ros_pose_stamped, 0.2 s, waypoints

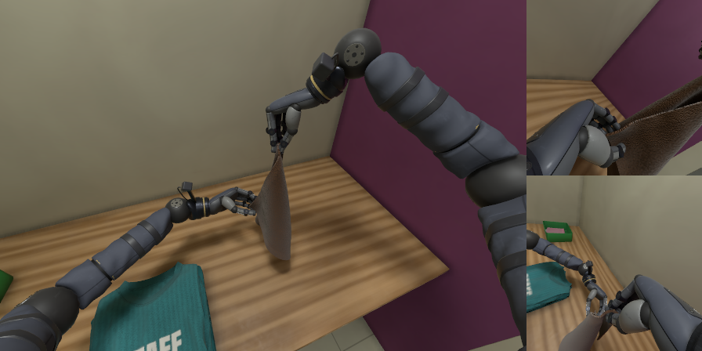R 530 -31 442, -21 14 -97, 54 84 1, 0, tips 14 38 125, 23 49 125, 3 49 126, -12 47 122, -28 49 110. L 545 28 213, -35 -92 -17, -93 36 0, 24, tips 15 -27 124, 21 -65 126, 4 -66 126, -13 -67 121, -28 -69 109. Base. Head 0 41. Camera 134 0 703, 75 0 -66, 0 -100 0
right_pose: {position: {x: 0.5296, y: -0.0313, z: 0.4422}, orientation: {x: -0.280, y: -0.951, z: -0.039, w: 0.122}}
right_gripper: {position: 0.0000}
right_thumb: {thumb_x: 0.0144, thumb_y: 0.0381, thumb_z: 0.1250}
right_index: {index_x: 0.0227, index_y: 0.0491, index_z: 0.1253}
right_middle: {middle_x: 0.0028, middle_y: 0.0492, middle_z: 0.1259}
right_ring: {ring_x: -0.0124, ring_y: 0.0467, ring_z: 0.1217}
right_little: {little_x: -0.0276, little_y: 0.0489, little_z: 0.1095}
left_pose: {position: {x: 0.5448, y: 0.0277, z: 0.2135}, orientation: {x: 0.434, y: -0.629, z: 0.365, w: 0.532}}
left_gripper: {position: 0.0241}
left_thumb: {thumb_x: 0.0150, thumb_y: -0.0267, thumb_z: 0.1243}
left_index: {index_x: 0.0207, index_y: -0.0653, index_z: 0.1257}
left_middle: {middle_x: 0.0039, middle_y: -0.0663, middle_z: 0.1257}
left_ring: {ring_x: -0.0126, ring_y: -0.0674, ring_z: 0.1215}
left_little: {little_x: -0.0276, little_y: -0.0692, little_z: 0.1092}
base: {forward: 0.0000, left: 0.0000, turn_left: 0.000}
head: {pan: 0.001, tilt: 0.721}

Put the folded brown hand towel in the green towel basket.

right_pose: {position: {x: 0.5296, y: -0.0313, z: 0.4423}, orientation: {x: -0.280, y: -0.951, z: -0.039, w: 0.122}}
right_thumb: {thumb_x: 0.0168, thumb_y: 0.0578, thumb_z: 0.1174}
right_index: {index_x: 0.0193, index_y: 0.0379, index_z: 0.1208}
right_middle: {middle_x: 0.0040, middle_y: 0.0432, middle_z: 0.1227}
right_ring: {ring_x: -0.0124, ring_y: 0.0466, ring_z: 0.1217}
right_little: {little_x: -0.0280, little_y: 0.0497, little_z: 0.1087}
left_pose: {position: {x: 0.5455, y: 0.0278, z: 0.2139}, orientation: {x: 0.434, y: -0.629, z: 0.365, w: 0.532}}
left_gripper: {position: 0.0152}
left_thumb: {thumb_x: 0.0150, thumb_y: -0.0306, thumb_z: 0.1243}
left_index: {index_x: 0.0207, index_y: -0.0592, index_z: 0.1257}
left_middle: {middle_x: 0.0039, middle_y: -0.0602, middle_z: 0.1257}
left_ring: {ring_x: -0.0126, ring_y: -0.0623, ring_z: 0.1215}
left_little: {little_x: -0.0276, little_y: -0.0642, little_z: 0.1092}
head: {pan: 0.002, tilt: 0.721}
